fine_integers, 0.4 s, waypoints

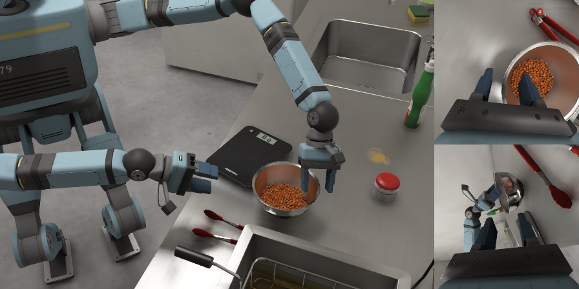R 653 341 127, 32 88 -34, -12 -32 -94, 42. L 738 595 82, 44 -24 -86, -39 -92 6, 50. Camera 1401 62 956, -69 28 -67, 38 92 -1
65250,34142,12652,-18975,3332,-2346,4183,73848,59526,8220,28372,-5523,7423,5008

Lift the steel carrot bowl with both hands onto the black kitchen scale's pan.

65212,34059,12681,-18969,3334,-2349,4183,73886,59536,6765,28354,-5605,7512,5008
